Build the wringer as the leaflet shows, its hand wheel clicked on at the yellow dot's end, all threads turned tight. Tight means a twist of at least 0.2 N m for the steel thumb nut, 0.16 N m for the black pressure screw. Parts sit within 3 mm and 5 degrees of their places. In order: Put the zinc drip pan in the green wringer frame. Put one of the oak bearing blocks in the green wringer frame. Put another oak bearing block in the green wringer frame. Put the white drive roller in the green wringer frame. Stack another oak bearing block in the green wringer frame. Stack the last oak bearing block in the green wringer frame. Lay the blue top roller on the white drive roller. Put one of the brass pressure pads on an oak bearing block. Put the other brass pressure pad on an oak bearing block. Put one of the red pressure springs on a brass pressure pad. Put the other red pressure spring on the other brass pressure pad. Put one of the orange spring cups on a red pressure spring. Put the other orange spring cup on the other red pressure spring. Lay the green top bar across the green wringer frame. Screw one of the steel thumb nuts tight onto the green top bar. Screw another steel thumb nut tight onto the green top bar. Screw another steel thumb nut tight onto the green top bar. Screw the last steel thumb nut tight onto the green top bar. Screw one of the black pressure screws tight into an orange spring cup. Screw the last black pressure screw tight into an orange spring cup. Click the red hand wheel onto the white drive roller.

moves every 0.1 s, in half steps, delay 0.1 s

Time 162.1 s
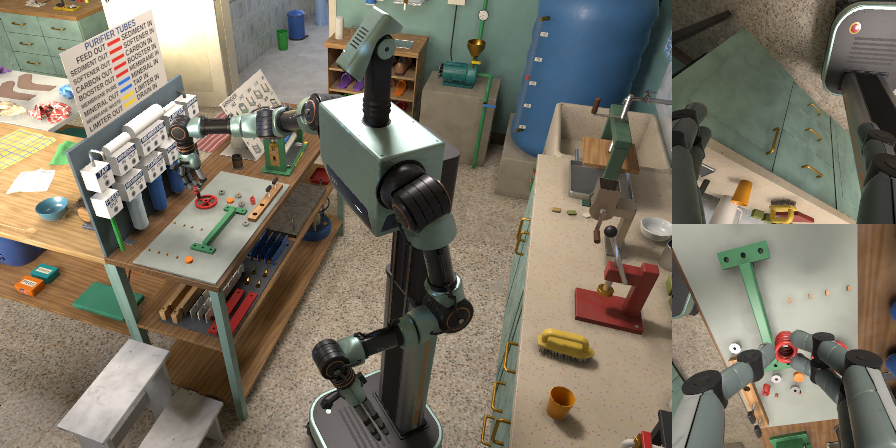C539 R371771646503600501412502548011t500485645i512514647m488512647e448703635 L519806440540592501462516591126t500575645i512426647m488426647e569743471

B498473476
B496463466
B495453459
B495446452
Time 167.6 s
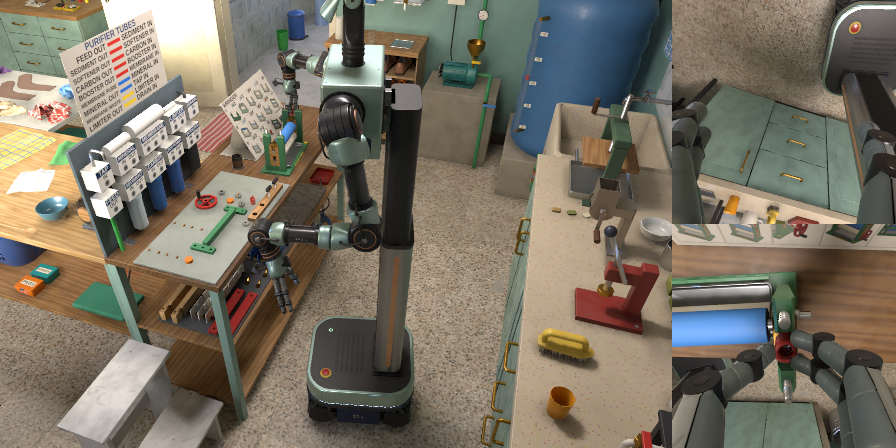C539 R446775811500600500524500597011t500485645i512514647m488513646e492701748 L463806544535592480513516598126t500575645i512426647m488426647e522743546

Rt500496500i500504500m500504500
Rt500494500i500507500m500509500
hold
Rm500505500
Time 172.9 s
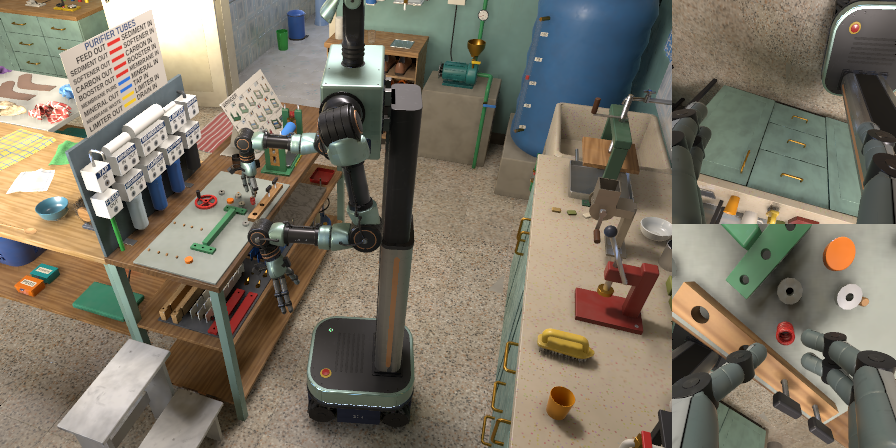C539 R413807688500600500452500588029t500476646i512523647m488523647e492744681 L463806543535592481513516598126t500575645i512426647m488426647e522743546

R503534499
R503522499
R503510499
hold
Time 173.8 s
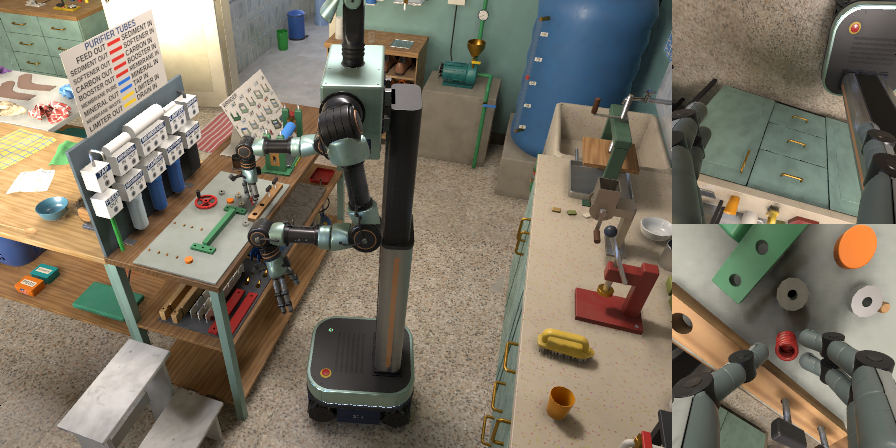C539 R413814688500600500452500588024t500479646i512520647m488520647e492744681 L463806543535592480513516598126t500575645i512426647m488426647e522743546

Rt500505500i500495500m500495500
Rt500505500i500495500m500495500
Rt500505500i500495500m500495500
Rt500500499i500499500m500498500
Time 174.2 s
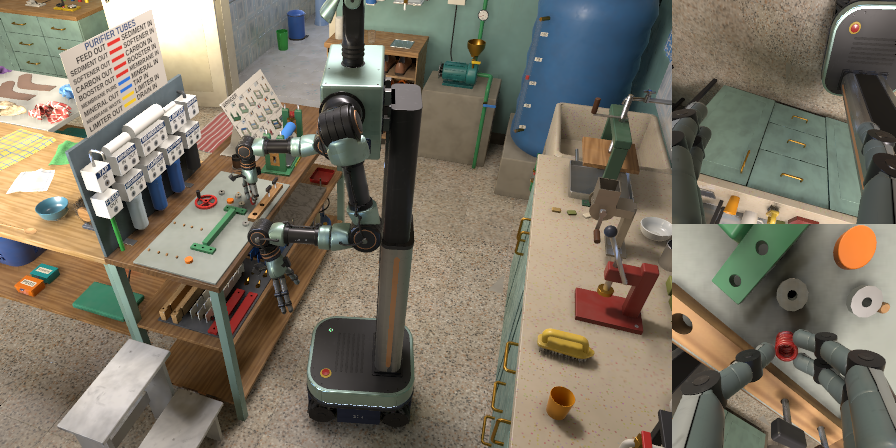C539 R413814688500600500452500588014t500484646i512516647m488515647e492744681 L463806543535592480513516598126t500575645i512426647m488426647e522743546

Rt500504499i500497499m500498499
Rt500506497i500495498m500496498
Ri500496498
Rt500506498i500495498m500496498
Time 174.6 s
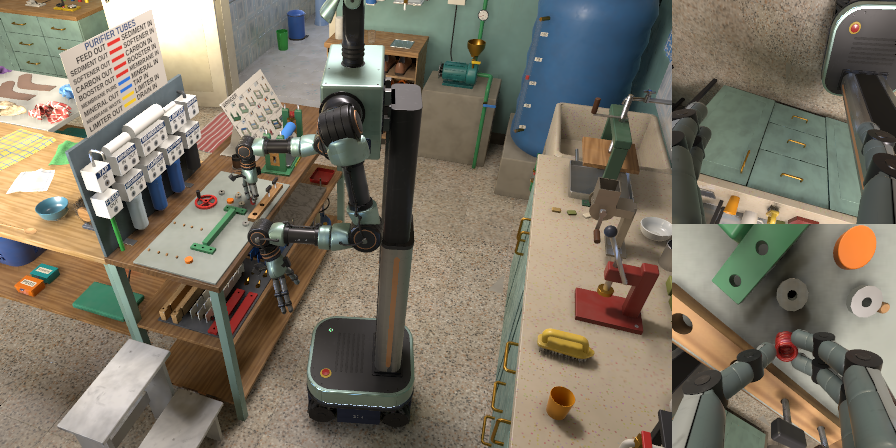C539 R413814688500600500452500588012t500485646i512514647m488514647e492744681 L463806543535592480513516598126t500575645i512426647m488426647e522743546

hold
hold
R503480507500506500500
R502460516500514500500
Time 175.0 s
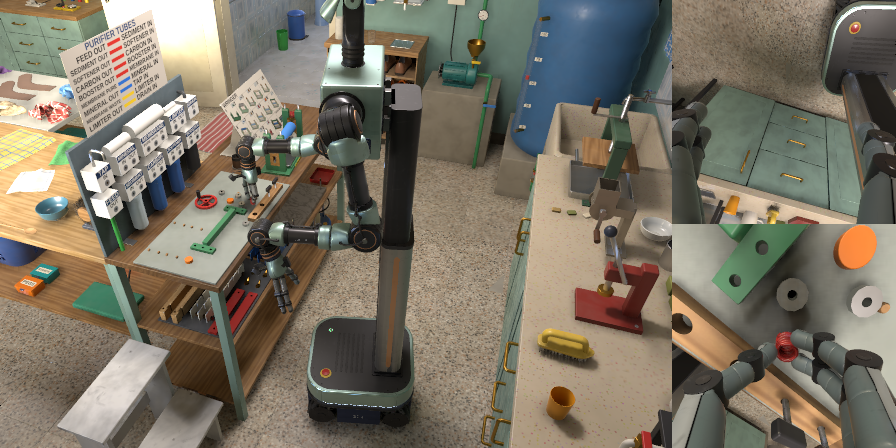C539 R413814688500600500452500588011t500486645i512514647m488514646e492744681 L463806543535592480513516598126t500575645i512426647m488426647e522743546

R503444538500522500500
R506436564499528497500
R508432582499530497500 L502498501
R510430586501526498500
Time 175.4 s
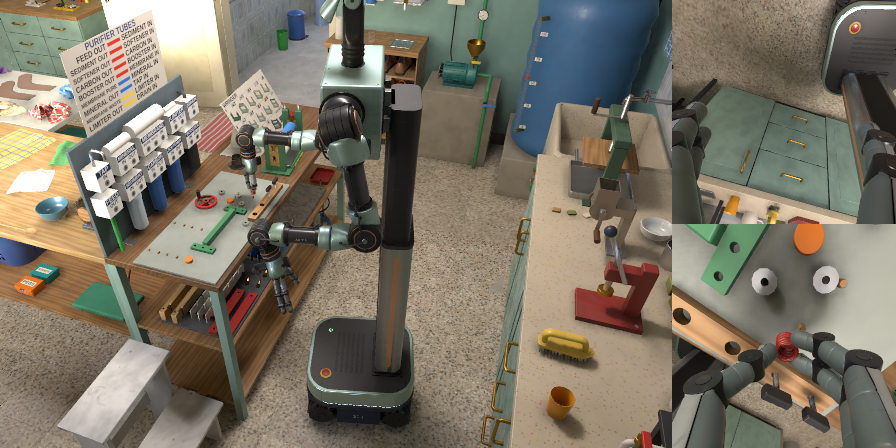C539 R413803696500600500466500594011t500486645i512514647m488514646e492744688 L463806543535592481513516598126t500575645i512426647m488426647e522743546

R512430583501522498500
R515428582501522498500
R517426583501522498500
R522428579500522500500
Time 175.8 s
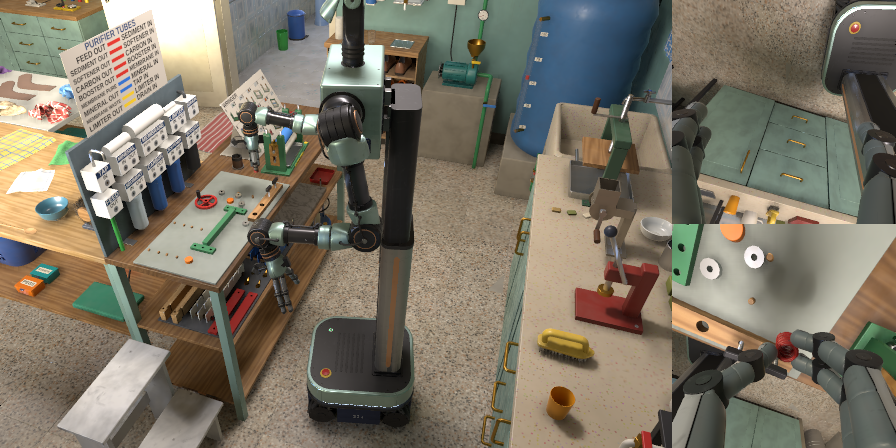C539 R416788714501600501484499599011t500486645i512514647m488514646e494739706 L463806543535592480513516598126t500575645i512426647m488426647e522743546

R526428577500522500500
R532426579500524500500
R537432575500524500500
R542440574500526500500
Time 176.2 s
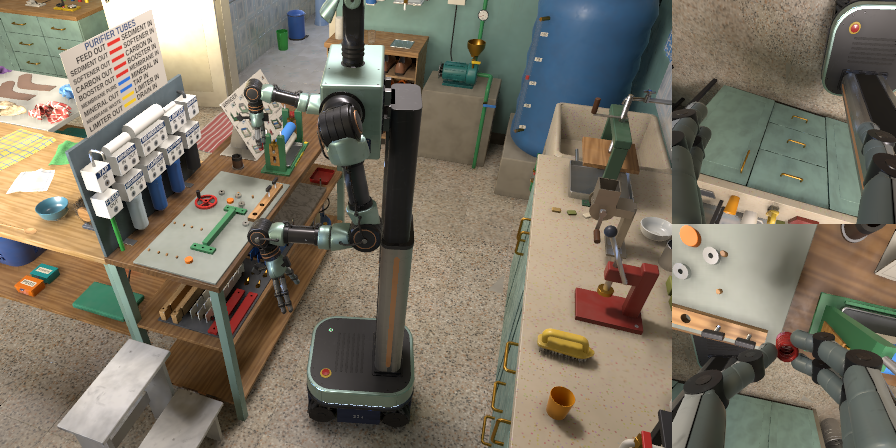C539 R421773732501600501501499600011t500486645i512514647m488514646e498729726 L463806543535592480513516598126t500575645i512426647m488426647e522743546

R543458572499526502500
R540480565499524502500
R528496545499518502500
R515504524499512502500
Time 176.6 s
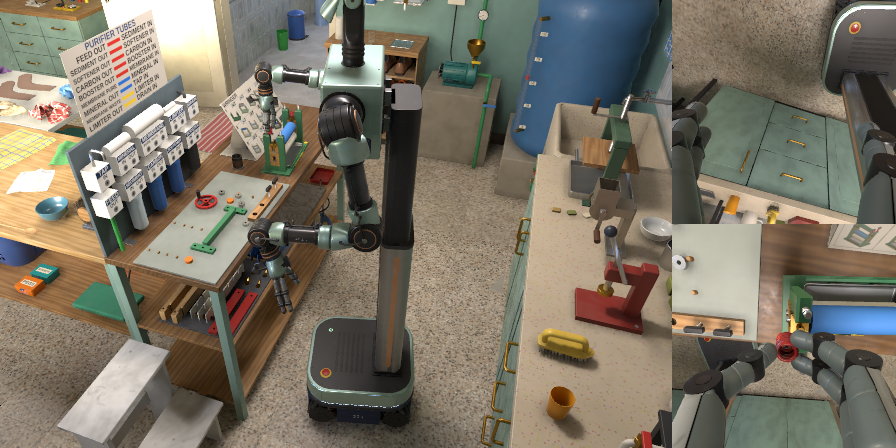C539 R429764747501600500519500598011t500486645i512514647m488514646e508711744 L463806544535592480513516598126t500575645i512426647m488426647e522743546

R504504508
hold
hold
hold
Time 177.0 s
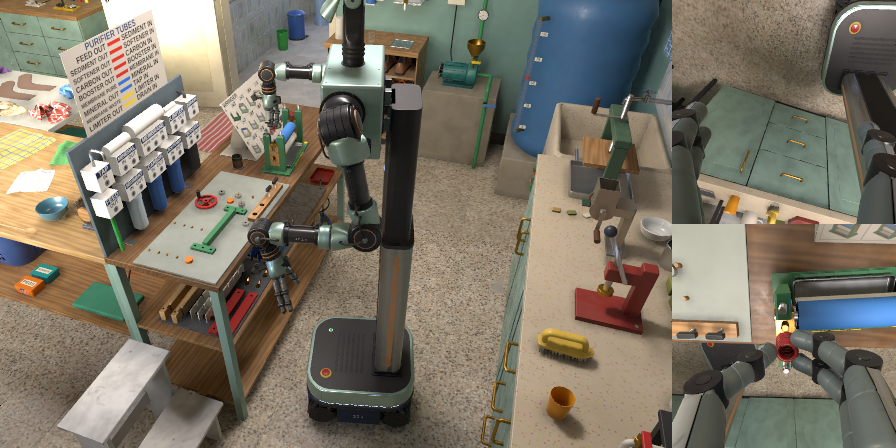C539 R431765751500600500525500597011t500486645i512514647m488514646e510708747 L463806544535592480513516598126t500575645i512426647m488426647e521744546

hold
hold
R504498498
hold
hold
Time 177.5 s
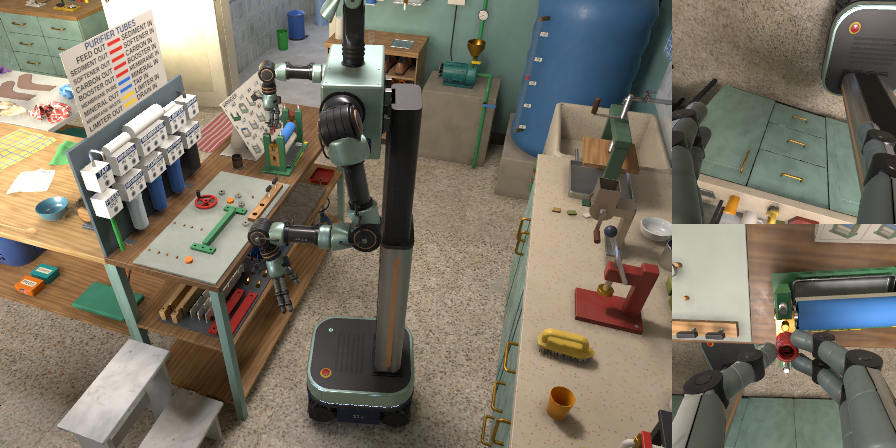C539 R431765751500600500524500597011t500486645i512514647m488514646e511707747 L463806544535592480513516598126t500575645i512426647m488426647e521743546

R502496497
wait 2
R502518497
R502536497
R502540497
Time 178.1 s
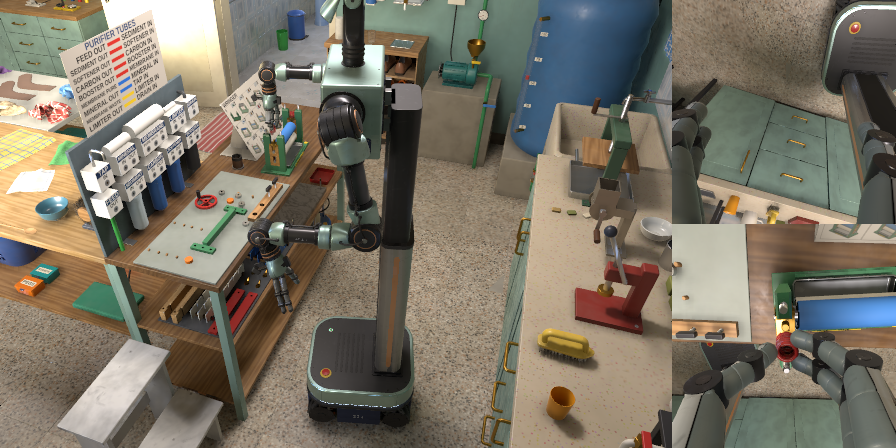C539 R431767750500600500524500597011t500486645i512514647m488514646e511708746 L463806544535592480513516598126t500575645i512426647m488426647e521743546

R502532497
R502524497
R503518499
hold
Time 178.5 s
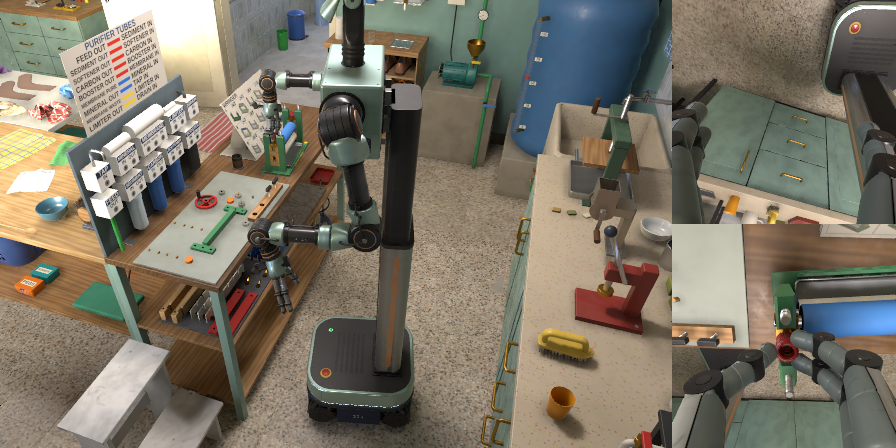C539 R431774750500600500524500597011t500486645i512514647m488514646e510714743 L463806544535592480513516598126t500575645i512426647m488426647e521743546

hold
hold
R502500497t500504499i500497499m500497500
Rt500501500i500499500m500499500
Rt500499500i500501500m500501500
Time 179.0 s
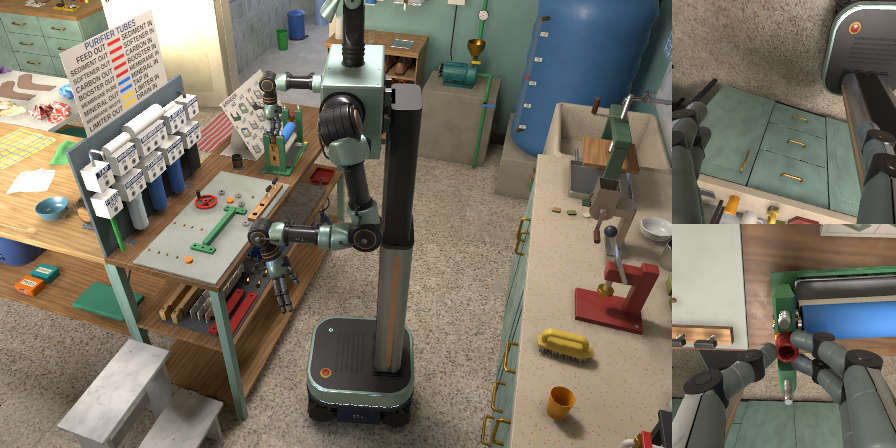C539 R431776750500600500524500597011t500486645i512514647m488514646e510715742 L463806543535592480513516598126t500575645i512426647m488426647e521743546

Rt500498500i500502500m500502500
Rt500497500i500504500m500504500
Rt500496500i500505500m500505500
Rt500494500i500508500m500508500
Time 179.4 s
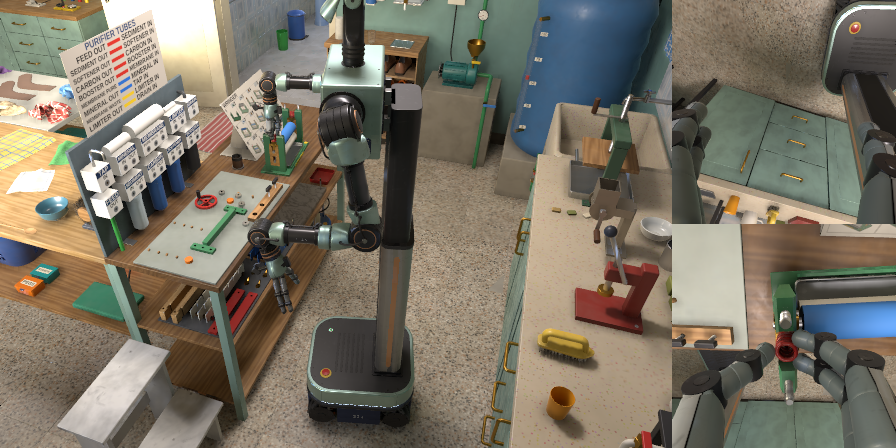C539 R431776750500600500524500597015t500483646i512516647m488516646e510715742 L463806543535592480513516598126t500575645i512426647m488426647e521743546

Ri500505500m500507500
Rm500503501
hold
Rm500499500
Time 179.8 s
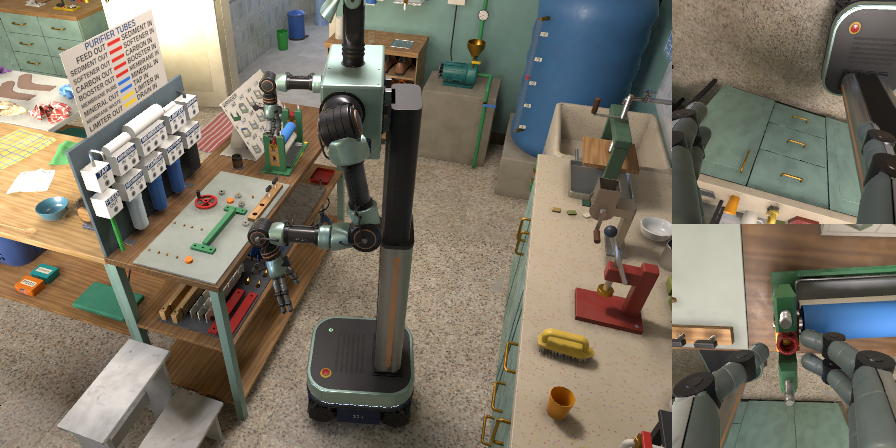C539 R431776750500600500524500597028t500477646i512522647m488523647e510715742 L463806543535592480513516598126t500575645i512426647m488426647e521743546

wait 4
R501496498
hold
hold
hold
R501478498
R499454497t500496500i500503500m500504500
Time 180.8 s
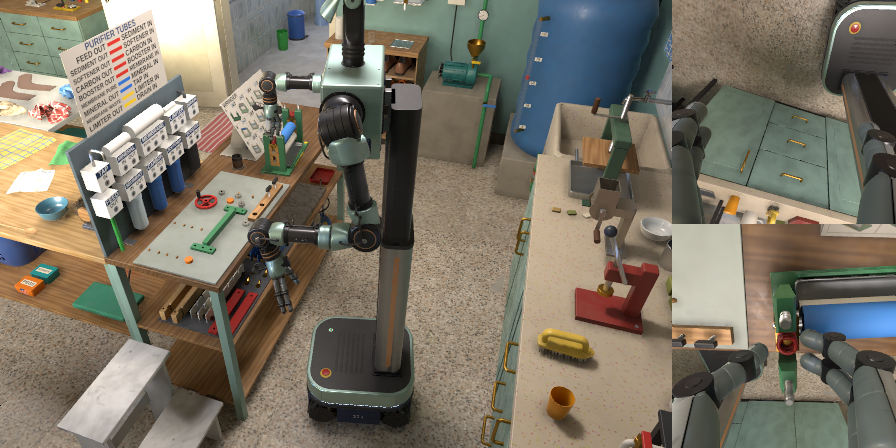C539 R431776750500600500524500597028t500477646i512522647m488522646e510715742 L463806543535592480513516598126t500575645i512426647m488426647e521743546

R494434487500490500500t500495500i500505500m500505500
R486430471500480500500
R466464446500472500500
R449508425500470500500
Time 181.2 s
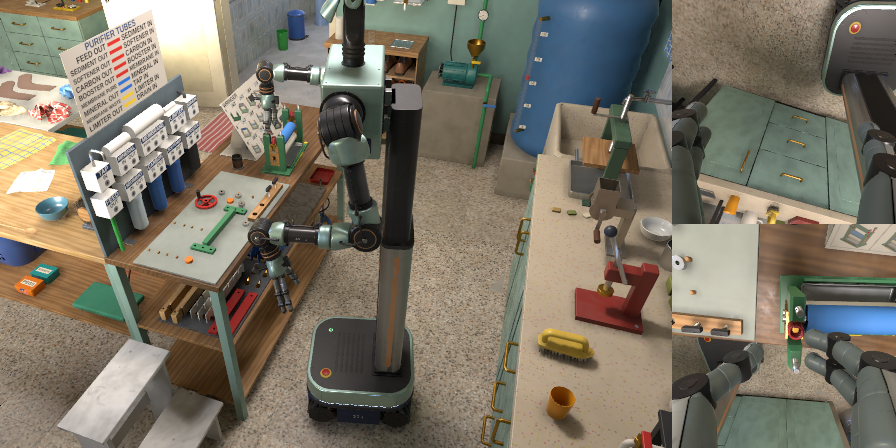C539 R428763747500600500515500599036t500473646i512526647m488526646e509710745 L463805544535592480513516598126t500575645i512426647m488426647e521743546

R439534411500472500500
R441544412500474500500
R445552417500474500500
R450554421502476501500
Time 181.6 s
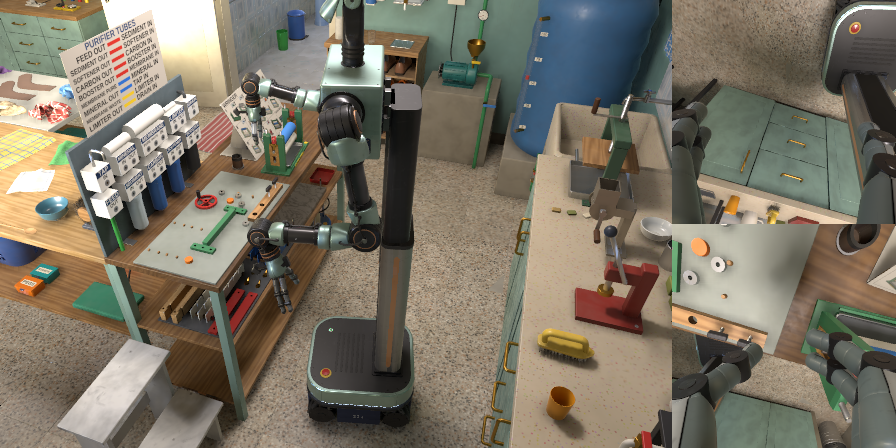C539 R415771729500600499494501600037t500472646i512527647m488527646e494729726 L463806543535592480513516598126t500575645i512426647m488426647e521744546

R450554423502476501500
R449556425502476501500
R449562425502476501500
R451564426500476500500
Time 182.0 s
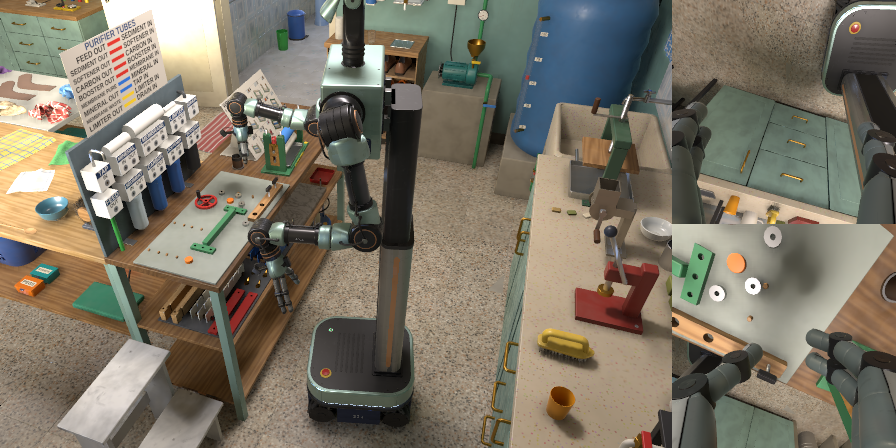C539 R404784712500600500476500597037t500472646i512527647m488527646e483736704 L463806543535592480513516598126t500575645i512426647m488426647e522743546

R451568429499476502500
R456566437501476503500
R462564441501478503500
R469556453501484503500
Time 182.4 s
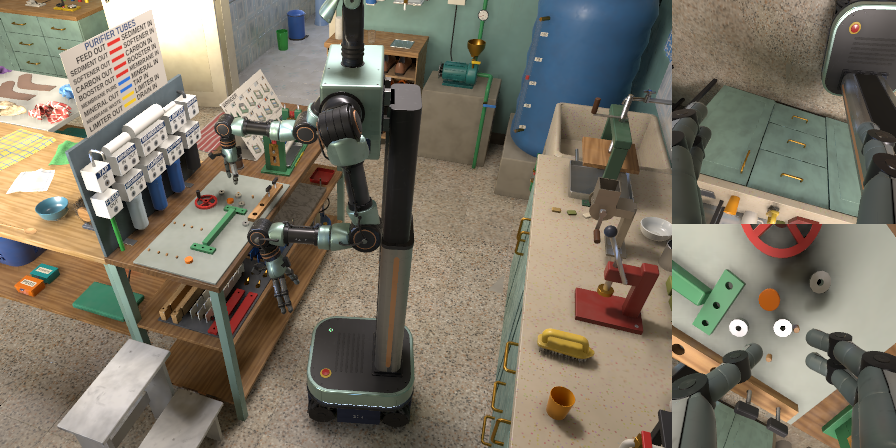C539 R393799698501600500458500591037t500472646i512527647m488527646e473736689 L463806543535592480513516598126t500575645i512426647m488426647e522743546

R481542468501488503500
R491524482
R497508493500498500500
R501500498
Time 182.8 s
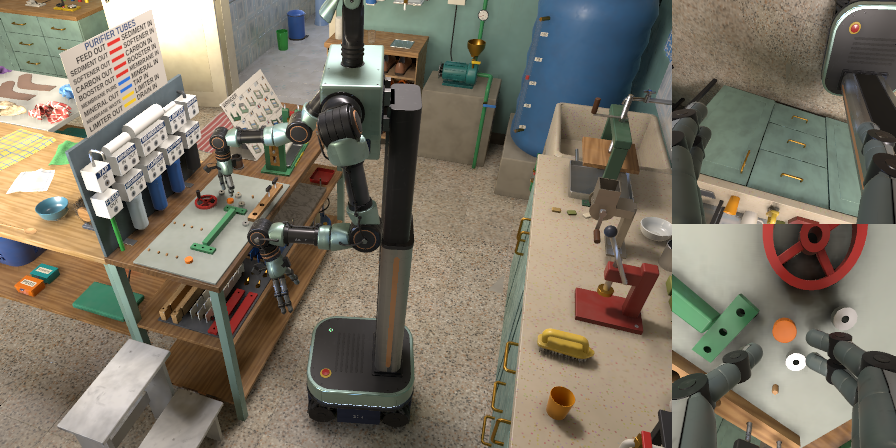C539 R389807691500600500452500588037t500472646i512527647m488527646e467733684 L463806543535592481513516598126t500575645i512426647m488426647e522743546

hold
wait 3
R502498501
R501500503
hold
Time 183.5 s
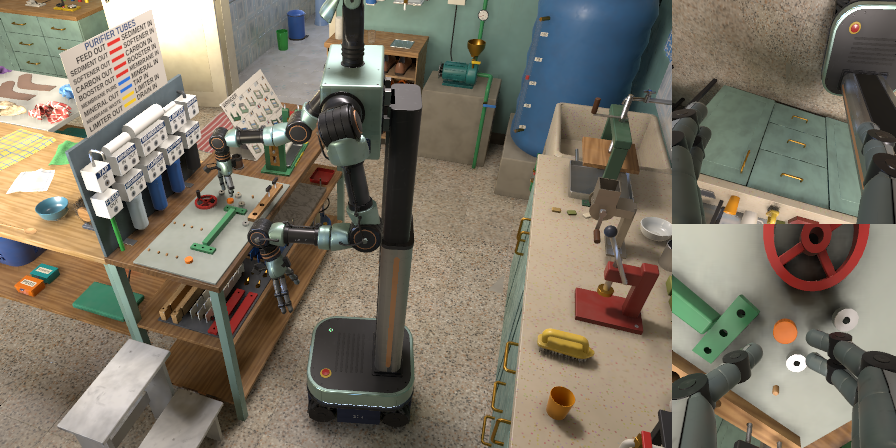C539 R389807691500600500452500588037t500472646i512527647m488527646e466732684 L463806543535592480513516598126t500575645i512426647m488426647e522743546

R502498501
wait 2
R504514501
R504530501
R503540499
